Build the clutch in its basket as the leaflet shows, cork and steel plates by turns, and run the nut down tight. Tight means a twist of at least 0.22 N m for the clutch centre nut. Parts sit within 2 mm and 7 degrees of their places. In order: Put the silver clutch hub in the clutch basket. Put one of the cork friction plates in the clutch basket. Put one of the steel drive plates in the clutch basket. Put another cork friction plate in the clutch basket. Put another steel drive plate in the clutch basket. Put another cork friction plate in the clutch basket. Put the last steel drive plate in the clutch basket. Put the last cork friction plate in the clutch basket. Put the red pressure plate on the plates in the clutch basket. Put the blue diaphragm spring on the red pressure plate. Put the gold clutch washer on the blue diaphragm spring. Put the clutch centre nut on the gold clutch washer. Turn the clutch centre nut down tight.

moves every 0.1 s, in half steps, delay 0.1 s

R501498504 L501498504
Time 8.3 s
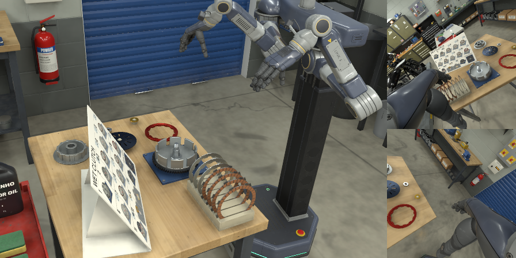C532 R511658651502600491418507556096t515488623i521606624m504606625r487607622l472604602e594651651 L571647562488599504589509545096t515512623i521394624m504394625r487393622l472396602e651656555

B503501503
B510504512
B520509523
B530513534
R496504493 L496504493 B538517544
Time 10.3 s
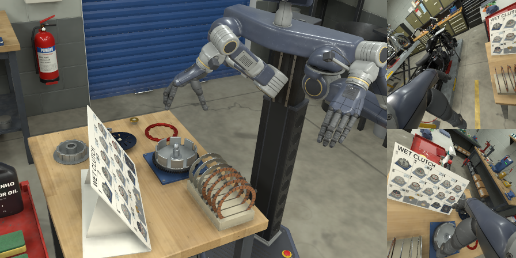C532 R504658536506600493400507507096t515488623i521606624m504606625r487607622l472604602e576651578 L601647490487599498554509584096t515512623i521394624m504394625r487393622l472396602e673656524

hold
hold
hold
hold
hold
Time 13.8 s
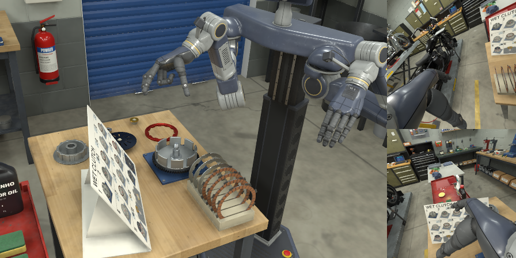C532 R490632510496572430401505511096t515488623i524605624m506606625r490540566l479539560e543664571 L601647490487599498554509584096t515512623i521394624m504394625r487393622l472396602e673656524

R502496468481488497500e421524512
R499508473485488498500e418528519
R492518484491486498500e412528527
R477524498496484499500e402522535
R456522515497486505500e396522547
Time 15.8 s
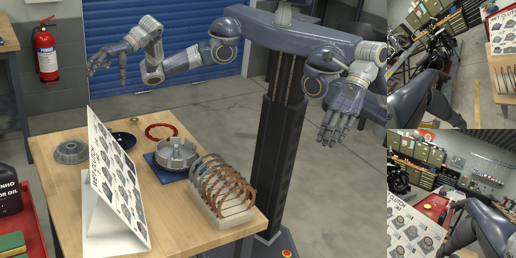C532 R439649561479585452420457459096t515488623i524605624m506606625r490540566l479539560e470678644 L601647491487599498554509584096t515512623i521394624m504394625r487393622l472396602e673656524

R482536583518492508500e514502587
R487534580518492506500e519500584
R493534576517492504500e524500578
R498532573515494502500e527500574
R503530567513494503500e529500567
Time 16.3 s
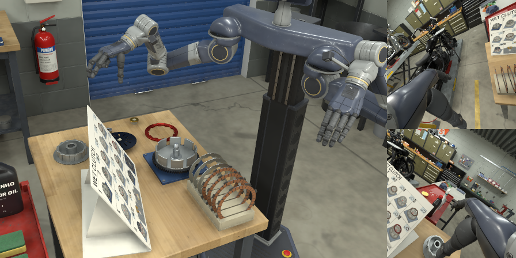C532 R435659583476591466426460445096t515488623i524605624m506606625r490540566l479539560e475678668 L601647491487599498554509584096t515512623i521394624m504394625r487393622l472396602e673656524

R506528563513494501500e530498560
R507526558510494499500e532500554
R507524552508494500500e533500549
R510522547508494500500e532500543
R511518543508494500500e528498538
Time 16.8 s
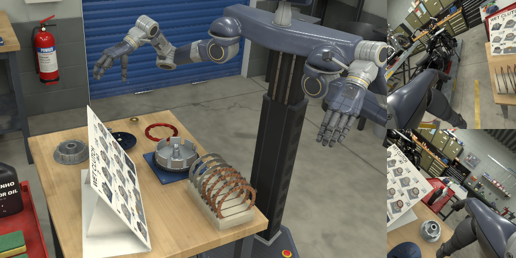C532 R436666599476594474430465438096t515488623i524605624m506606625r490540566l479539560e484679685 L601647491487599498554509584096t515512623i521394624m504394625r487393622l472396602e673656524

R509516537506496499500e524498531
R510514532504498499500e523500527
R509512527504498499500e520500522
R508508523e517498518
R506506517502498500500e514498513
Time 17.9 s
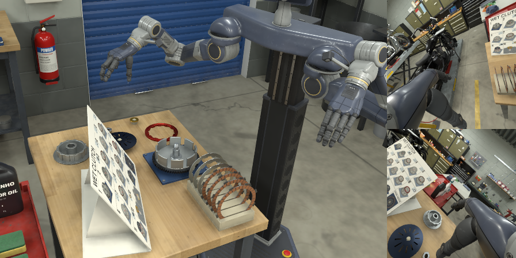C532 R439672610478595478433469433096t515488623i524605624m506606625r490540566l479539560e493679695 L601647491487599498554509584096t515512623i521394624m504394625r487393622l472396602e673656524

hold
hold
R503498503
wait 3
R494506493t500502501i500499501m500498500 L499504502498508500500t500497501i500502501m500501500r500501500l500501500e509496510
R484518479t500504501i500493501m500496500 L494508501494518500500t500491502i500505501m500503500r500505500l500504502e512496515
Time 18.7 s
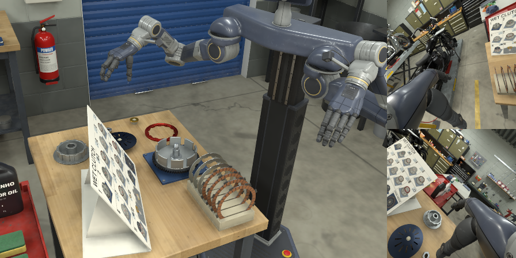C532 R440671610478595478433469433096t515488623i524605624m506606625r490540566l479539560e493679696 L601647491487599498554509584096t515512623i521394624m504394625r487393622l472396602e673656524

R467534459t500504501i500493501m500495500 L488514501489532497500t500498501i500503501m500501500r500505500l500503502e506516509
R452546442t500507501i500493500m500492500 L482522501485544498500t500487503i500507502m500506500r500508500l500505503
R445556431t500506500i500495498m500490500 L478526502485550498500t500498500i500504500m500503500r500503500l500499500
R442558426t500509500i500496498 L478526502483552496500t500497500i500504500m500508500r500505500l500503501
R440560429500502500500t500511500i500493499m500489500e465508445 L478526502483554496500i500501499m500505500r500505500l500504502
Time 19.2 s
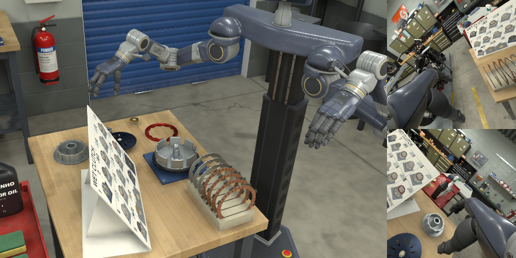C532 R428683596479595478433470433082t515497624i524593626m506595625r490540566l479539560e487682687 L596652490488599490581516557085t515501626i521403626m504399625r488401622l472400605e673663525

R442560434501504498500t500506501i500499500m500497500e467504444 L480526503483554496500t500496499i500505499m500508500l500507503
R442564445505508495500t500518500i500491500m500490499r500500498l500501498e467498442 L480524503481554497500t500498500i500501500m500501500r500504500l500503501
R443566455510512489500t500506500i500495500m500495500r501500500l501500500 L480524501481554499500t500487501i500506501m500504500r500504500l500502501
R445570469513516484500t500507499m500495500r500500501 L478526502483554498500t500496500i500505500m500507500r500505500l500504501
R445570477516520481500t500502499i500495500m500495500r500500501l500500501 L480528501483554496500t500492499i500510500m500512500r500509500l500509502e476516488
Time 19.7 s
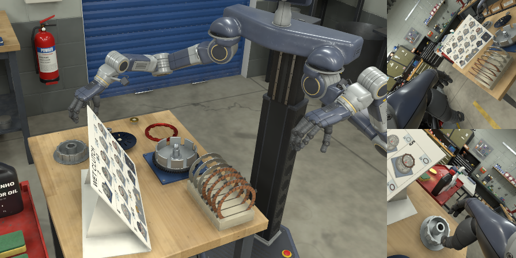C532 R412701580485598485426479436056t515513625i524584625m506584625r490540565l479539559e477682671 L590660490483597481598519507073t515495626i521408626m504407625r488408622l472407608e667673523

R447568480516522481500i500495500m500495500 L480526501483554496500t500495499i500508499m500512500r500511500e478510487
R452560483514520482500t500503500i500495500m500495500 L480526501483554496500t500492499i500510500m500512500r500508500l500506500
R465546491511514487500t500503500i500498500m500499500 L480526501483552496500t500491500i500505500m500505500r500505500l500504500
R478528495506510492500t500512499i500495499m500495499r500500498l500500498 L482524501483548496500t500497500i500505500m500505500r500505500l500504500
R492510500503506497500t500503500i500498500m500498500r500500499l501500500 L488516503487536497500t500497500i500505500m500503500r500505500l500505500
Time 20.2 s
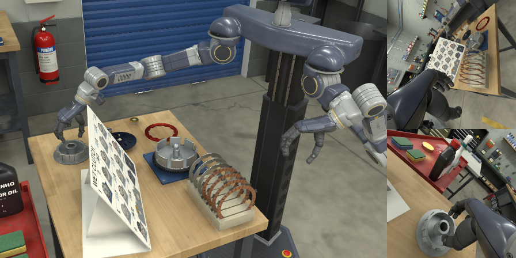C532 R400718576500600499415499447047t515517624i524579625m506579625r490540566l478539560e471677653 L583667489475594476589512456048t515485624i521420626m504422625r488420622l472418609e660677519

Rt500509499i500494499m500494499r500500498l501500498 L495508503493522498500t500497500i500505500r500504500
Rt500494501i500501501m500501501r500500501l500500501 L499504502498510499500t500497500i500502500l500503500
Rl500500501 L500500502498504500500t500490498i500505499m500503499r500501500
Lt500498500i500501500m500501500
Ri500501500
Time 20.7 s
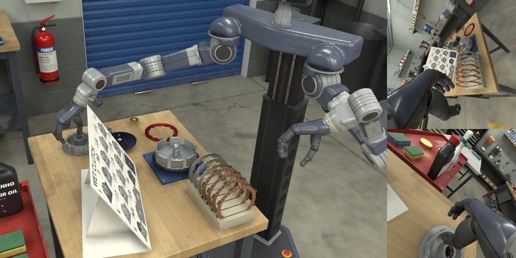C532 R400718576500600500414500448043t515518625i524577626m506576625r490540566l479539559e470677651 L582669489473593475581508442037t515478624i521427625m504426625r488425622l472423609e656677517

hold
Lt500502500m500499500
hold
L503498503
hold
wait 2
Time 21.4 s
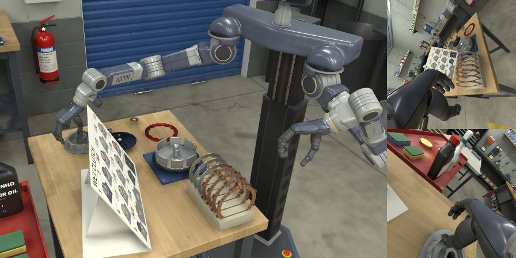C532 R400718576500600500414500448045t515517625i524577626m506577625r490540566l479539560e470677651 L582669489473593475582508443040t515481624i521426626m504425625r488425622l472423609e657677517

R506498517
R511498536500498500500
R518500562500496500500e513512552
R524498577500496500500e521516567
R522500569500496500500e523516556
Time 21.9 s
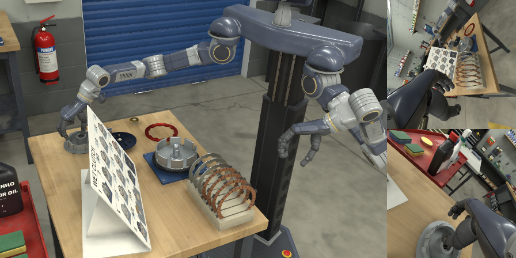C532 R402718585500600501415500447045t515517625i524577626m506577625r490540566l479539560e472679658 L582669489473593475582508443040t515481624i521426626m504425625r488425622l472423609e657677517

R516500546
R507498521500498498500
hold
hold
hold
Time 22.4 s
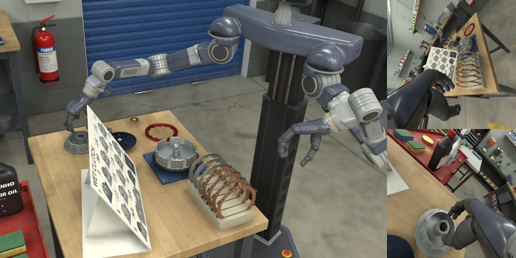C532 R405718593501600500416500445045t515517625i524577626m506577625r490540566l479539560e476681667 L582669489473593475582508443040t515481624i521426626m504425625r488425622l472423609e656677517

R503504503
R502514501
R502526500
R502534500i500499500
R502538501
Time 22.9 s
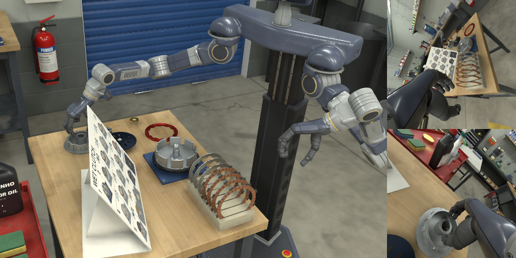C532 R405722593501600500416500445045t515517625i524577626m506577625r490540566l479539560e476683667 L582669490473593475582508443040t515481624i521426626m504425625r488425622l472423609e656677517

R500534502t500504500i500496500m500497500
R502526501t500507499m500497499l500500499
R502516501t500503500m500497500l501500500
R502508501t500507499i500496499m500497499r500500499l500500499
Rt500499500i500500499m501500501r500500501l500500501
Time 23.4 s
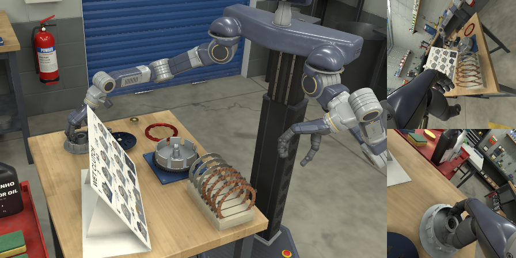C532 R405729594500600500416500445037t515521624i524573626m506573625r490540566l479539559e478687666 L582669490473593475582508443040t515481624i521426626m504425625r488425622l472423609e656677517

Ri500501500r500500501
Rt500504499i500498500m500499500r500500501
Rt501518496i499492499m500493498r500500497l500500498
Rt502529492i499485497m499487496l501500497
Rt503532490i498485496m499486495
Rt503529490r500500497l501501497
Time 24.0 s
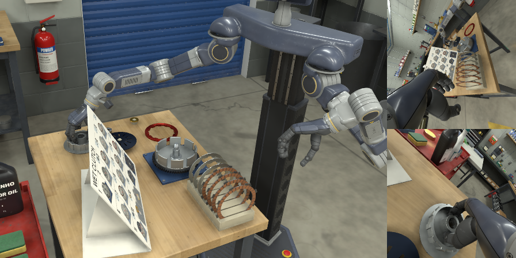C532 R405730593500600500416500445033t515523624i524571625m506571625r490540564l479539558e479687666 L582669489473593475582508443040t515481624i521426626m504425625r488425622l472423609e656677517

Rt502526492i498487497m500488496r500500497
Rt502523493i499488497m500489496l500500498
Rt502520495i499490498m500490497r500500497l500500498
Rt501518496i499491499m500492498l500500498
R500498500t501515497i499493499m500493499r500501497l500501498
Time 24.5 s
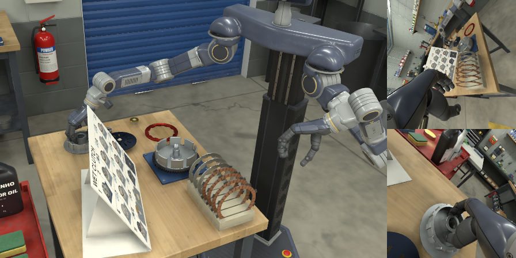C532 R405730593501600500416501445032t515523624i523571625m506571625r490540560l479540554e479687666 L582669489473593475582508443040t515481624i521426626m504425625r488425622l472423609e656677517

R500490500t501514497m500494498l500501498
R500480502t501512497i500495498m500495498r500501498l500501498
R502462501t501510498i500496499m500496499e491480506
R511446503500498502500t500509498r499501499l500501499e490476511
R541432508500492502500t501511498i499494499m500495498e501484527
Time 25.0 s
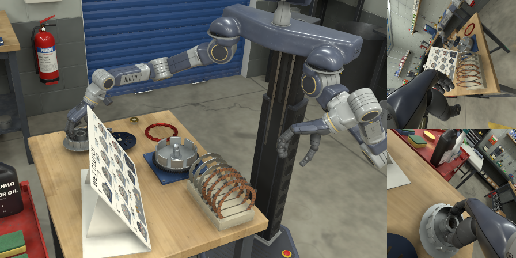C532 R405725593501600500416501445033t515523624i524572625m506572625r491541557l478541552e478685667 L581669489473593475582508443040t515481624i521426626m504425625r488425622l472423609e656677517

R576428514500488500500t501512498i499493499m500493498r499501499e513492542
R597428516500486500500t501513497i499492498r500501499e520496546
R603432515500484500500e521496542
R605438508500482498500i499493499r500501499e517496535
R608446501500484498500e513494526
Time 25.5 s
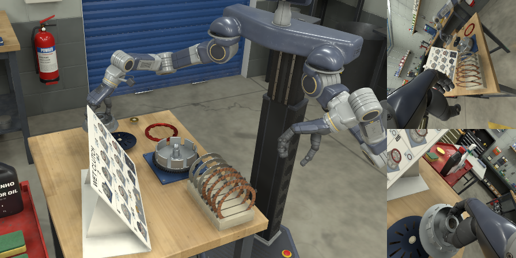C532 R427707597499600500424499435033t515523624i524571625m506571625r490542556l478542551e481683678 L582669490473593475582508443040t515481624i521426626m504425625r488425622l472423609e657677517

R609458489500484498500e506496515
R609468476501484498500t501512498e498498500
R610480462501486498500t500511498i499494499m500494498e488498485
R611490451500488498500t500510498m500495498e482500471
R612496445500488498500i499495499e475502459
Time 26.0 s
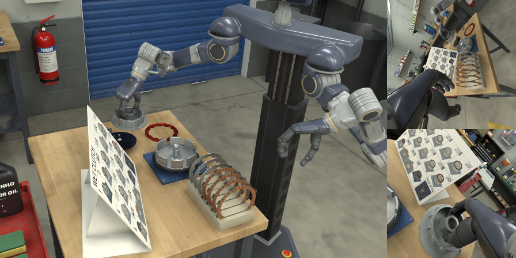C532 R453699592500600500432500426033t515523625i524571626m506571625r490543556l478542551e483683680 L582669490473593475582508443040t515481624i521426626m504425625r488425622l472423609e656677517

R612498445500488500500t501509498e470498446
R612498445500488500500m501496499e467496434
R608498446500488498500e467494420
R604500447500490498500i500495499e469492411
R595502451500492500500t500511498m500495499e474492407
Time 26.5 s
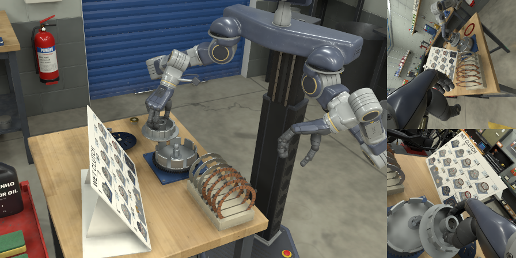C532 R486699575500600500442500419034t515522624i523571626m507571625r490543556l478542551e475682665 L582669489473593475582508443040t515481624i521426626m504425625r488425622l472423609e656677517

R567512464500494500500e489500433
R537522476e499508463
R516516490t501510498
Rt501509498
Rt501508499
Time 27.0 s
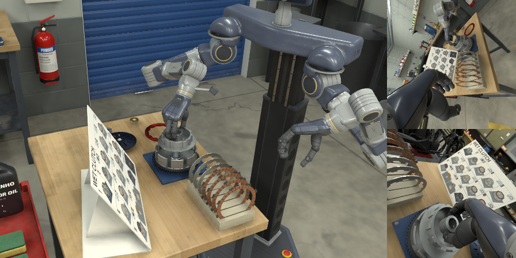C532 R498703567500600500445500417033t515523624i524571626m507571626r490543556l478542551e472683650 L582669489473593475582508443040t515481624i521426626m504425625r488425622l472423609e656677517

Ri499496499r500500501
Rm500496499
Rl501499501
R500502502t501507498i499497499m500497498r500500501
R499510502r500499502l501499502
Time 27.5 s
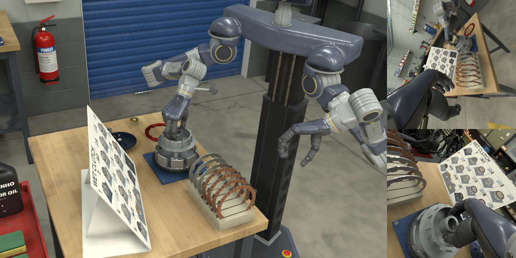C532 R498703567500600500445500417034t515522625i524571626m507571626r490543557l478542551e473683650 L582669489473593475582508443040t515481624i521426626m504425625r488425622l472423609e656677517

R499514504499502502500t501506499m500497499
R501516504t501510498i500495499m500496499
R503518503t501515497i499492499m499493498
R500518502t501519496i499491498m499491497r500501499l500501499
R500518502t501518496r500501498
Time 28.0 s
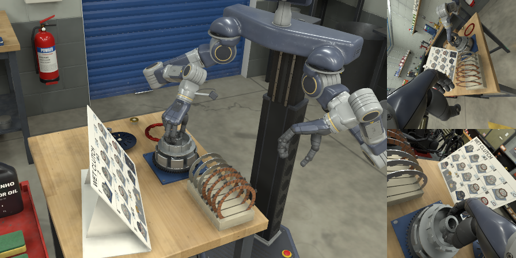C532 R498708567499600500444499417033t516523624i523571626m506571625r490542559l479541553e474685652 L582669489473593475582508443040t515481624i521426626m504425625r488425622l472423609e656677517

R500518502t501516496m500492497l500501498
R501522504t501514497i499492498m500493498r500501498
R501526504t501513497i499493498m500494498
R500530502500502500500t501512498i500494499e507510513
R500530502e507508511
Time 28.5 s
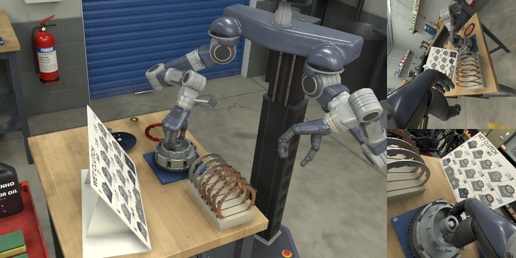C532 R498715567499600500444499417033t515523624i523571625m506571625r490543556l478542551e477689655 L582669489473593475582508443040t515481624i521426626m504425625r488425622l472423609e656677517

R501522504e505508511
R501508504i499494499m500495499
Rt500511498i499495499
Rt500510498m500496499
R500500502t500509498
R500502502t500505499i500498499m500498499
Rt500501500i501500500m500500501
Rt500499500i500502500m500502500
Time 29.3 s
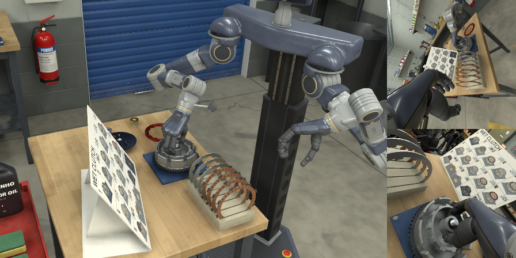C532 R498720567499600500443499418035t515522625i524572625m506572626r490543556l478542551e478690657 L582669489473593475582508443040t515481624i521426626m504425625r488425622l472423609e656677517

Rt500497500i500503500m500503500
Rt500496500i499504500m500504499
hold
Ri500501500m500504500
Rm500504501
R500494502m500505501
R500488500
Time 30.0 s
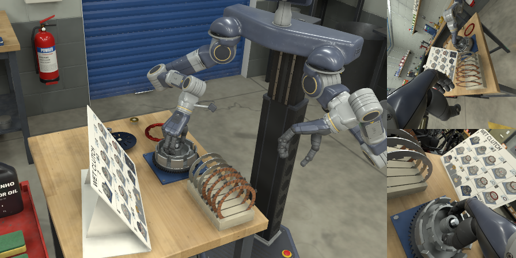C532 R498720567499600500443499418042t515518625i524576625m506574625r490543556l478542551e478690657 L582669489473593475582508443040t515481624i521426626m504425625r488425622l472423609e656677517

R500476500t500498500i500501500m500505500r500500503l500500502
R500460502t500499500m500501500r500498506l501498505
R488446501496494501500t500497500i500503500m500501500r500499504l500499503
R465440499489482505500i500503500r500498505l501498505e490472532
R441438495481470507500t500496500i500505500m500502500r500499504l500499504e498472565
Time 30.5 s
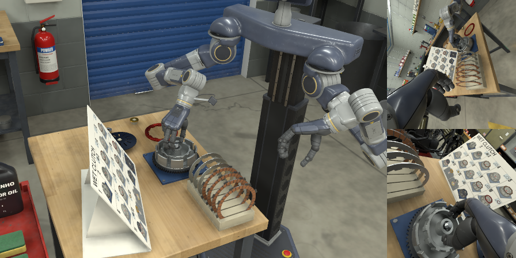C532 R497711567499600499445498417047t515516625i524577625m506579626r490542561l479540555e476688655 L582669489473593475582508443040t515481624i521426626m504425625r488425622l472423609e656677517

R423438491477460508500r500498503
R415440491475458508500t500496500i500504500m500504500r500500502
R415442491473460507500i500503500r500500502l500500501
R430450491477468506500t500497500i500503500
R453464493483478506500
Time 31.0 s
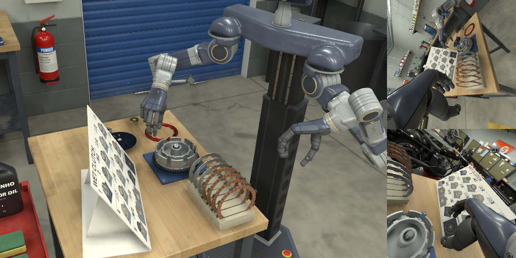C532 R477695563496597478477477405056t515511625i524583625m506583626r490540565l479539559e477682671 L582669490473593475582508443040t515481624i521426626m504425625r488425622l472423609e656677517

R475480498491486504500
hold
hold
R502500501
hold
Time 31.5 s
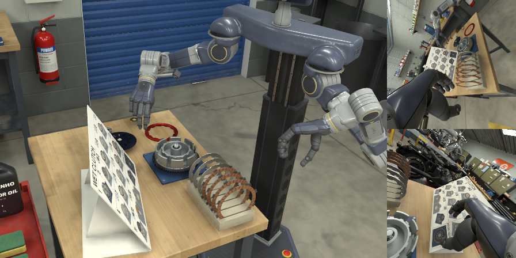C532 R470690562496595470488469406059t515510625i524584625m506584626r490540566l478539559e478681673 L582669489473593475582508443040t515481624i521426626m504425625r488425622l472423609e656677517

hold
B499500499
B494499490
B485499474
B474498457
B467498445
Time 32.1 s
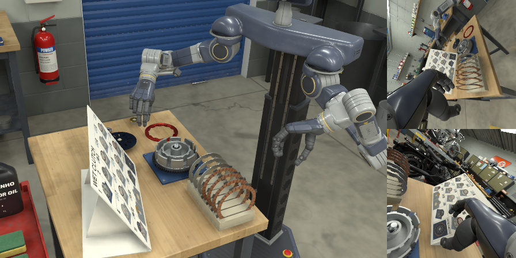C532 R469690567495595470485470406059t515510625i524584625m506584626r490540566l478539559e481681679 L578669491472593476579509440040t515481624i521426626m504425625r488425622l472423609e654677517

B463498439
B464498441
B470498449
R498502492500500500500 B479499463
B489499481
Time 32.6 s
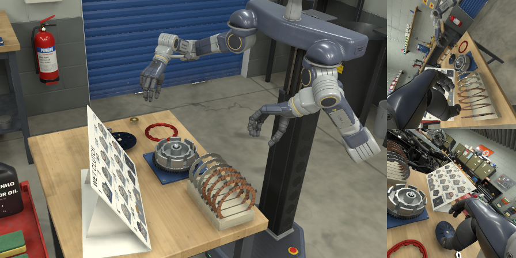C532 R473690613488595471464469412059t515510625i524584625m506584626r490540566l478539559e507682715 L563668515467593482564508424040t515481624i521426626m504425625r488425622l472423609e642677520

hold
hold
hold
hold
hold
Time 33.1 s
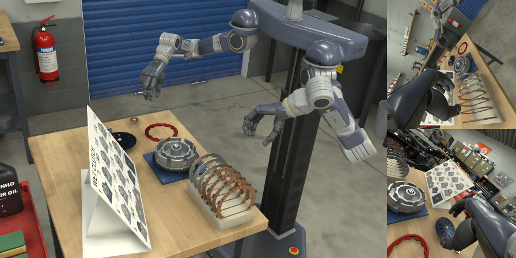C532 R473690615488595472462469412059t515510625i524584625m506584626r490540566l478539559e512682720 L560669515467593483563508422040t515481624i521426626m504425625r488425622l472423609e640677521

Li500499500
Lt500505501i499493501m500507497r500503499
Lt500515502i498482502m500518485r500517491l502509499
L498500500t500525500i496475499m501529466r502532472l506529487
Lt500525498i495476497m502524459r502531455l507536468
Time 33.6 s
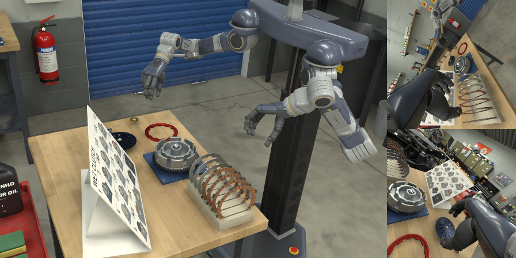C532 R473690616488595472462469413059t515510625i524584625m506584626r490540566l478539559e512682720 L561669515467593483563508422049t515490626i519413628m504439616r488436616l473428609e640677521

R502500501 Lt500517497m502512466r502517455l504526456
Lm501502486r501504476l502509465
Lt500503499m500501494l501501484
Lm500500497r500500498l501500497
Lr500499497l500500498
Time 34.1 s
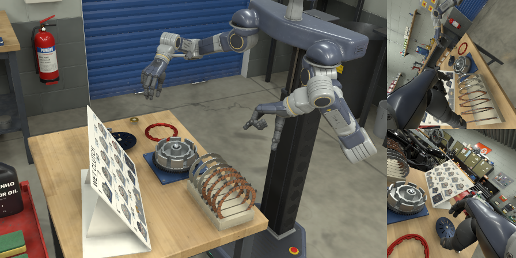C532 R473690615488595472463469413059t515510625i524584625m506584626r490540566l478539559e512682720 L561669515467593483563508422071t515512623i515395624m506457577r490460570l479461563e640677521

L501504498500502500500t500495502i500505502l500500497e504496499
L499514490498504499500r500500498l500500498e512490499
L496530476496510499500t500487501i500513501r500500499l500500499e508492500
L493548458494516500500t500487500i500513500l500500499e494502500
L490564445491520498500i500511500e483508498
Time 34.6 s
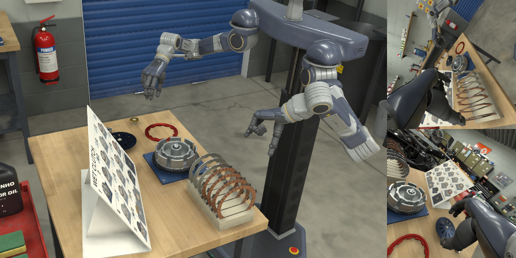C532 R473690616488595472463469413059t515510625i524584625m506584626r490540566l478539559e512682720 L560674511466593483558506419056t515502625i515405626m506457574r490460566l479461560e642676521

L487574439491522496500t500490500i500511500e476506496
L485570448493518498500t500487500i500513500
L485558467496512499500t500486500i500511500
L490542484496506499500t500489500i500512500
L495524495t500491500i500512500
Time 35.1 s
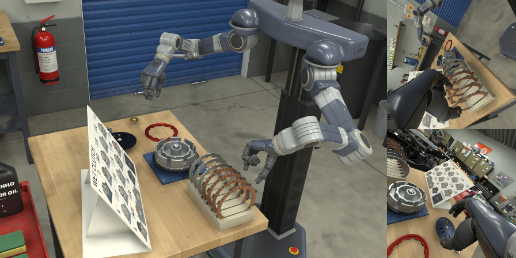C532 R473690615488595472463469413059t515510625i524584625m506584626r490540566l478539559e512682720 L556692498465592484545501411029t515484624i515423625m506457574r490460566l479461560e636678521

L498512499t500492500i500512500
Lt500491500i500511500
Lt500490500i500506500
Lt500497499i500505499
Lt502486496i503516495m500500498r500500498l500500498
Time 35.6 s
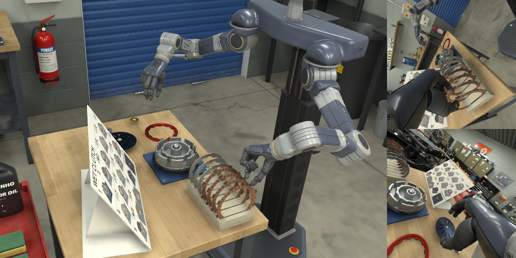C532 R473690615488595472463469413059t515510625i524584625m506584626r490540566l478539559e512682720 L555694497466592483545500411008t515471625i515438626m506457574r490460566l479461560e635680521

Lt500498500i500502500m500499500r500500501l501500500
Lt501491498i501508497m500500499r500500499l500500499
L498504500t499505502i498492502m500500501r500500501l500500501
L494516500t499502501
L491528498
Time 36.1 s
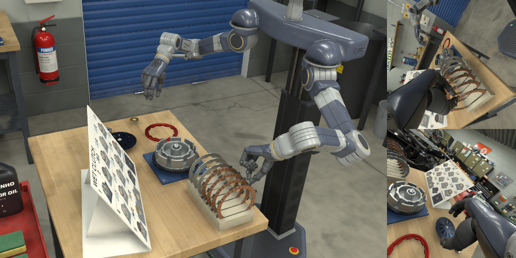C532 R473690615488595472463469413059t515510625i524584625m506584626r490540566l478539559e512682720 L555695497466592482545500411000t516463623i517447623m506456574r490460565l479461559e635680521

L491530496
L493524496
L496512499
hold
hold
